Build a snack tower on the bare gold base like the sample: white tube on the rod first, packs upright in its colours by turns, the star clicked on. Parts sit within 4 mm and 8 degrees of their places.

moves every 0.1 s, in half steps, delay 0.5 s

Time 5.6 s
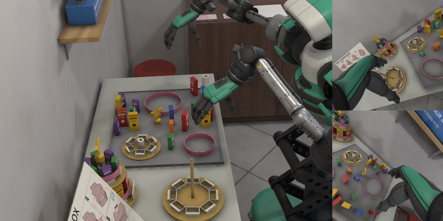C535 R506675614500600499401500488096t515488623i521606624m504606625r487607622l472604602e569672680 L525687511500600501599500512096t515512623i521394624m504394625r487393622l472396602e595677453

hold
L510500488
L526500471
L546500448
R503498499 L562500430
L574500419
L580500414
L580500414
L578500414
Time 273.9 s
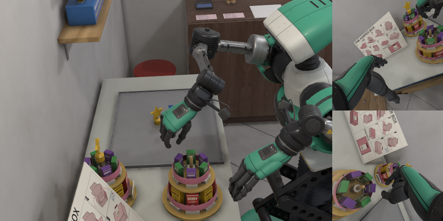C535 R492699498483597518417496444009t515529624i516563625m506544574r490540566l479539560e523663589 L543687434500600500599500514096t515512623i521394624m504394625r487393622l472396602e640677418

R480514603499448491500
R479514605499448491500
R480516603499448489500
R482520603501448490500e523520533
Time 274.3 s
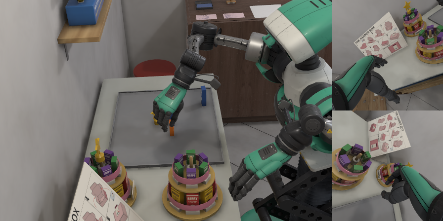C535 R489699520482598508443496418009t515529624i516563625m506544574r490540566l479539560e525671618 L543687434500600500599500514096t515512623i521394624m504394625r487393622l472396602e640677418

R482524603503448490500e515514519
R480526603503448490500e508512509
R480528601503448490500
R482534601504448493500
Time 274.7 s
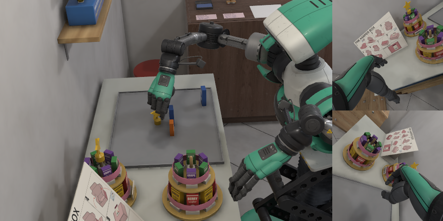C535 R485702541486599501477497403009t515529624i516563625m506544574r490540566l479539560e533679635 L543687434500600500599500514096t515512623i521394624m504394625r487393622l472396602e640677418

R483544600504448493500
R482556595507450492500
R486562575506458494500
R492560546506474495500
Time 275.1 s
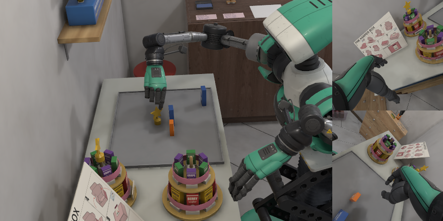C535 R481706562492600497514498401009t515529624i516563625m506544574r490540566l479539560e537683640 L543687434500600500599500514096t515512623i521394624m504394625r487393622l472396602e640677418

R498544520505488497500
R500522506
hold
R500500500
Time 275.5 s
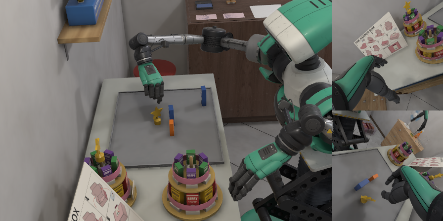C535 R477715583497600497548498412009t515529624i516563625m506544574r490540566l479539560e536686638 L543687434500600500599500514096t515512623i521394624m504394625r487393622l472396602e640677418

hold
R500502500t500502500i500499500l500500499
R500508500t501511497i501490497m500500498r500500498l500500498e501496503
R500516500t500503499i500498499m499500500r499500500l500500499
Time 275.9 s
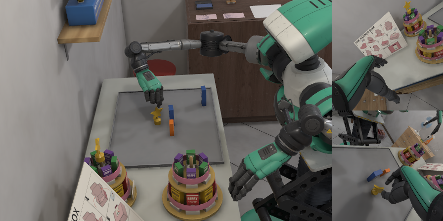C535 R476724590499600499559499419009t515529624i516563625m506544574r490540566l479539560e535689637 L543687434500600500599500514096t515512623i521394624m504394625r487393622l472396602e640677418

R500522500t500511497i501490497m500500498r500500498l500500499
R500526500t499496502i499505502m500500501r500500501l500500501
R500526500t500503500i500498500m501500500r500500499l501500500
R500524500t501508497i501492497m500500497r500500497l501500498
R500522500t500496501i500503501m500500501r500500501l500500501
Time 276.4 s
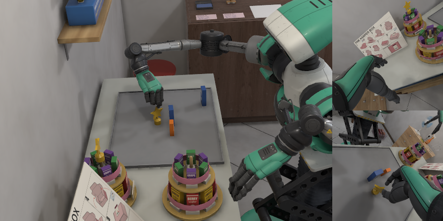C535 R476726590499600499559500419001t516535623i516558624m506544573r490540565l479539559e535688637 L543687434500600500599500514096t515512623i521394624m504394625r487393622l472396602e640677418

R500518500i499507502l500500501
R500518500500498500500t500492502i499508502m500500502r500500502
R500510500t500496501i499503501m500500501
Rt500499500
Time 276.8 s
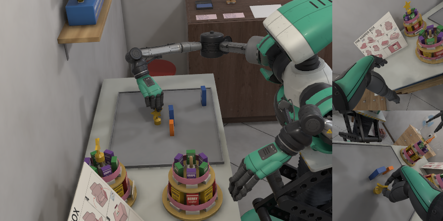C535 R476731590499600499559500419000t515536623i516558624m507544573r490540565l479539559e535690637 L543687434500600500599500514096t515512623i521394624m504394625r487393622l472396602e640677418

hold
hold
hold
R500500500t500503500i501496500
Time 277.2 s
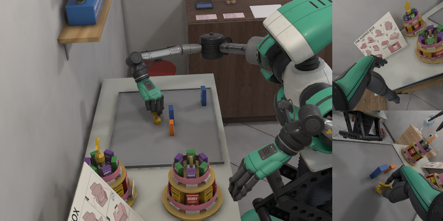C535 R476735589499600499559500419007t515531624i515563625m506544574r490540566l479539559e535691637 L543687434500600500599500514096t515512623i521394624m504394625r487393622l472396602e640677418

Rt500505500i501493500
Rt500505500
Rt500505500i501493500
Rt500505500i501493499
Rt500505500
Rt500506498i501491497
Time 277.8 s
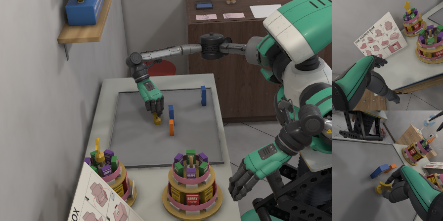C535 R476735589499600499559500419005t515532624i516561626m506543574r490540566l479539559e535692637 L543687434500600500599500514096t515512623i521394624m504394625r487393622l472396602e640677418

Rt502519492i504480491m500500497r500501498l500500498
Rt504530484i506469483r500500497
Rt504533483i507467481m500500497r500500497l501500497
Ri507468482m500500497r500500497
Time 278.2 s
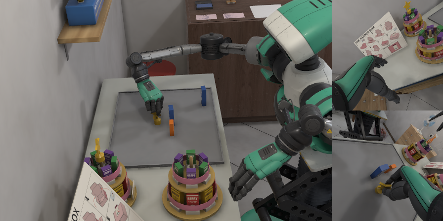C535 R476735589499600499559500419000t515537625i516555626m506543574r490540566l479539559e535692637 L543687434500600500599500514096t515512623i521394624m504394625r487393622l472396602e640677418

Rt505532484m500500497r500500497l501501498
Rm500500497r500500497l500500498
Rm500500497r500500497l500500498
hold
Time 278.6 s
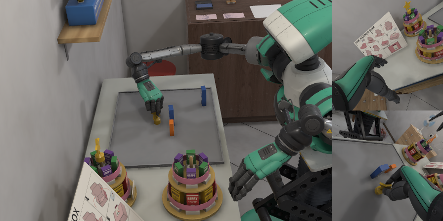C535 R476735589499600499559500419000t515538624i516552626m506543572r490540564l479539558e535692637 L543687434500600500599500514096t515512623i521394624m504394625r487393622l472396602e640677418

R500496500m500500497r500501497l500501498
R501474498
R502448492500502500500m500500497l500501498
R508420475498506499500
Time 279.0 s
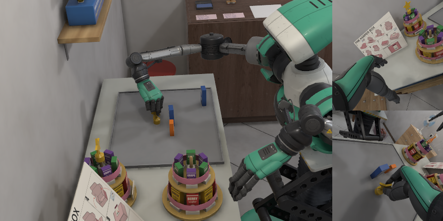C535 R476735589499600499559500419000t514539624i516553626m506544568r490540560l479540555e535692637 L543687434500600500599500514096t515512623i521394624m504394625r487393622l472396602e640677418

R513406454498510499500m500501498r499501499l500501499e496466499
R519406433499516497500
R524414417499520497500
R527426404498522499500t506532484r500502499
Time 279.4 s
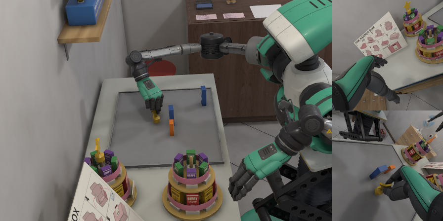C535 R476732589499600499559500419000t514539624i516553626m507544565r490541557l479540553e535691637 L543687434500600500599500514096t515512623i521394624m504394625r487393622l472396602e640677418

R528434398498522499500
R530444394498522499500e485478476
R530450392496524499500e483476474
R531454388496526499500e483478469
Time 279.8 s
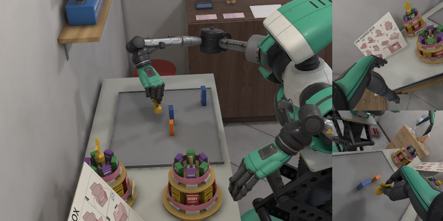C535 R479713578500600498552499414000t514539624i516553626m507545563r490542556l478541551e534685636 L543687434500600500599500514096t515512623i521394624m504394625r487393622l472396602e640677418

R531460388496526499500e482482465
R530464386496526499500e480478458
R531470384496526499500e480478452
R531474384496526501500e481476448
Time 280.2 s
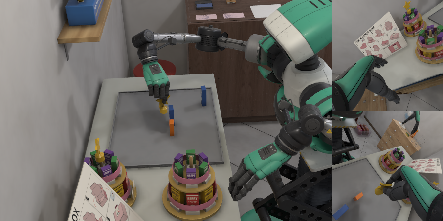C535 R485700557500600498538498407000t515539624i516553626m507545563r490543556l478542551e531681632 L543687434500600500599500514096t515512623i521394624m504394625r487393622l472396602e640677418

R533476383496526501500e483472442
R533482383496526501500e484472438
R533488383497526501500e486470431
R531496384497526501500e490472425
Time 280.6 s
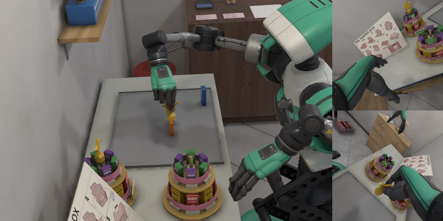C535 R492692533501600496520496402000t515539624i516553626m507545563r490543556l478542551e527676624 L543687434500600500599500514096t515512623i521394624m504394625r487393622l472396602e640677418

R528504391496526501500e495472429
R521518421496520501500
R513528454497512501500
R502520480
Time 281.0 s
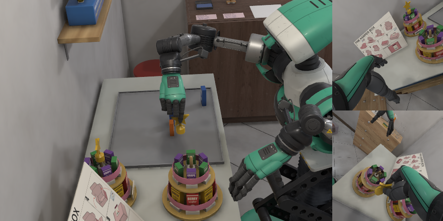C535 R499687509501600493502493400000t515539624i516553626m507545563r490543556l478542551e523670612 L543688434500600500599500514096t515512623i521394624m504394625r487393622l472396602e640677418

R499510496
hold
hold
R500500500499502502500t507532483
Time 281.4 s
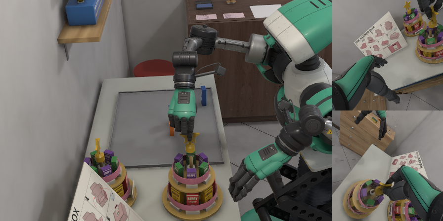C535 R505689489500600492486492401000t515539624i516553626m507545563r490543556l478542551e522665598 L543687434500600500599500514096t515512623i521394624m504394625r487393622l472396602e640677418

R502502501
R502502501
R500504500
R500506500
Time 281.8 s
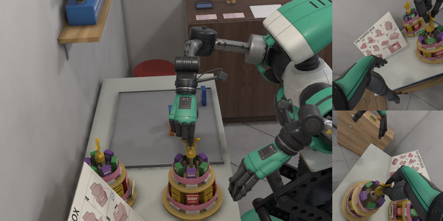C535 R505691487499600492485492402000t515539624i516553626m507545563r490543556l478542551e522666596 L543687434500600500599500514096t515512623i521394624m504394625r487393622l472396602e640677418

R500508500
R500512500
R502516501
hold
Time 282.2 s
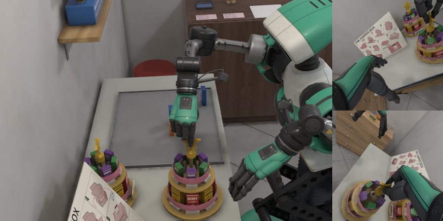C535 R505692487498600491484491402000t515539624i516553626m507545563r490543556l478542551e522666596 L543687434500600500599500514096t515512623i521394624m504394625r487393622l472396602e640677418

hold
hold
R500504500
R500510500
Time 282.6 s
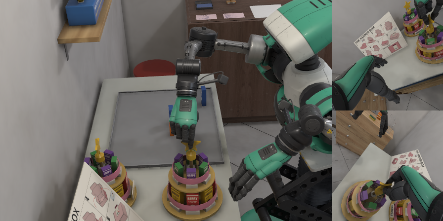C535 R505694487498600492484491402000t515539624i516553626m507545563r490543556l478542551e522667597 L543687434500600500599500514096t515512623i521394624m504394625r487393622l472396602e640677418

R500516500
R500520500
R500526500
R500530500
R501534498t504530485i507466481
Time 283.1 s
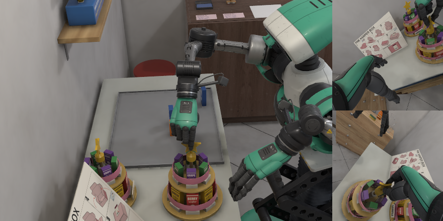C535 R505695487498600492484491402000t515539624i516553626m507545563r490543556l478542551e522668597 L543687434500600500599500514096t515512623i521394624m504394625r487393622l472396602e640677418

R498534499
R498534499
hold
hold
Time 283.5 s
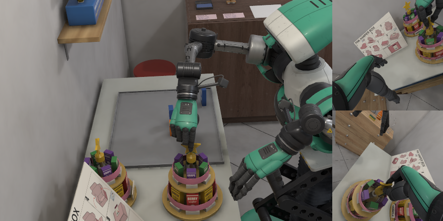C535 R505696487498599490484490402000t515540623i516553626m507545563r490543556l478542551e521669597 L543687434500600500599500514096t515512623i521394624m504394625r487393622l472396602e640677418

R498522499
R498512499
R498504499
R500498500
R500496500
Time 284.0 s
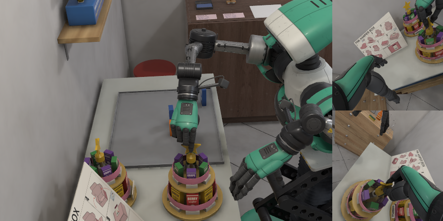C535 R505697487497599490484489402000t514540623i516553626m507545563r490543556l478542551e521669597 L543687434500600500599500514096t515512623i521394624m504394625r487393622l472396602e640677418

R500494500
Re502492501
hold
hold
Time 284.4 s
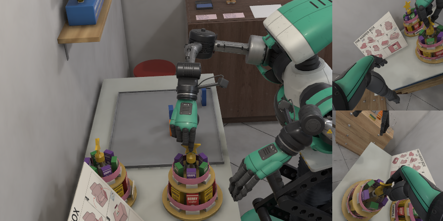C535 R505696487498600491484491402000t514539623i516553626m507545563r490543556l478542551e521669597 L543687434500600500599500514096t515512623i521394624m504394625r487393622l472396602e640677418

hold
R501496503t502517494i503482493
R501498503t500501500i500499500
Rt500499500i500501500
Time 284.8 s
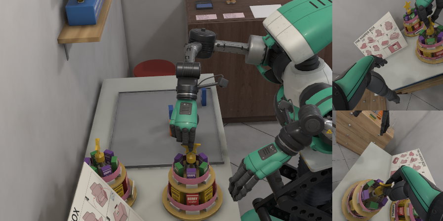C535 R505696487498600492484491402000t514539624i517553626m507545563r490543556l478542551e521668597 L543687434500600500599500514096t515512623i521394624m504394625r487393622l472396602e640677418

R501500503t500498500i499501500
Rt500498499i499501499
R501500503t500498499i499502499
R501496503t500493500i498514500m500499504r500498504l500499502
R501490504t501487501i499521498m500498507r500499503l501498505
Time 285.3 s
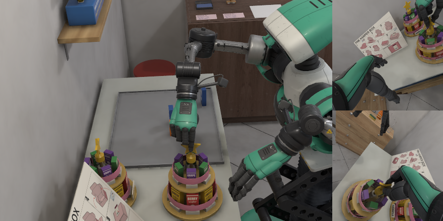C535 R505696487498600491484491402000t514537624i517554626m507545563r490543556l478542551e522668597 L543687434500600500599500514096t515512623i521394624m504394625r487393622l472396602e640677418

R501470503t501483501i499527497r500498507l500499504
R502446501t501482500i500518498m500500503r500500504
R506418502t500482500i500513500m500501505r500500504l500500502
R515404507t500482500i500511501r500500502e513452494
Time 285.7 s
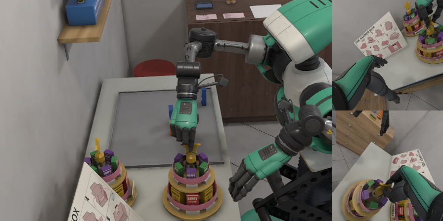C535 R505696487498600492484491402000t514535623i516555626m507545563r490543556l478542551e522668597 L543687434500600500599500514096t515512623i521394624m504394625r487393622l472396602e640677418

R542414520502500501500t500481500i500514501r500500502
R573438534506500500500t500486500i500513500l500500502
R597472546507500498500t500493500r500499501
R606498550507500498500r500499501e514480549
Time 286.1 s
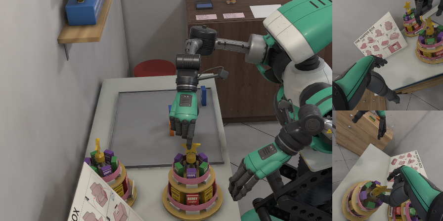C535 R505688488498600491484491402032t515516624i515582624m507543570r490541562l478540556e522666597 L543687434500600500599500514096t515512623i521394624m504394625r487393622l472396602e640677418

R602524549508500496500r500499501l501500501e512488548
R591542544508500496500e508498540
R564550531507500498500r500500501l501499501e504506528
R534550517e499512516
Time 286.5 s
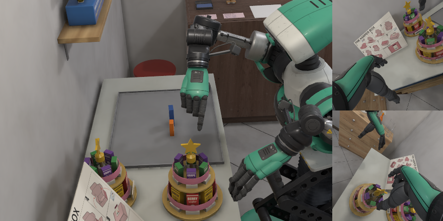C535 R516672493498600494484494401062t515494625i515598625m507544574r490541564l478540558e525657598 L543687434500600500599500514096t515512623i521394624m504394625r487393622l472396602e640677418

R513532506e499508504
hold
hold
hold
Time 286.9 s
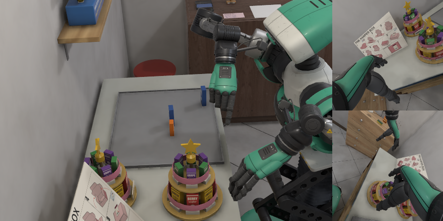C535 R536678503499600498484498401063t515494625i515600625m507544574r490540566l479540559e527654608 L543687434500600500599500514096t515512623i521394624m504394625r487393622l472396602e640677418

R500500500
hold
hold
hold
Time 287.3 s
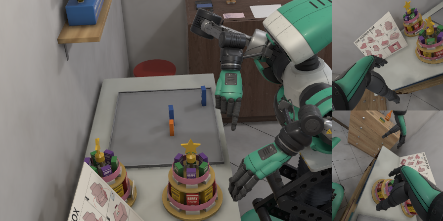C535 R539683504500600500484500401063t515494625i515600625m507544574r490540566l479539560e527655610 L543687434500600500599500514096t515512623i521394624m504394625r487393622l472396602e640677418

hold
hold
hold
hold
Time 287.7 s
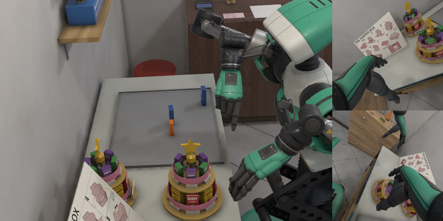C535 R539683504500600500484500401063t515494625i515600625m507544574r490540566l479539560e527655610 L543687434500600500599500514096t515512623i521394624m504394625r487393622l472396602e640677418

hold
hold
hold
hold
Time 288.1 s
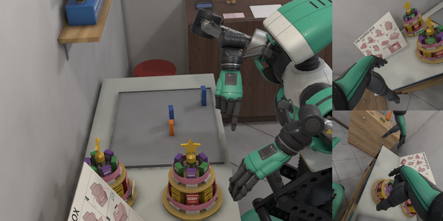C535 R539683504500600500484500401063t515494625i515600625m507544574r490540566l479539560e527655610 L543687434500600500599500514096t515512623i521394624m504394625r487393622l472396602e640677418

done
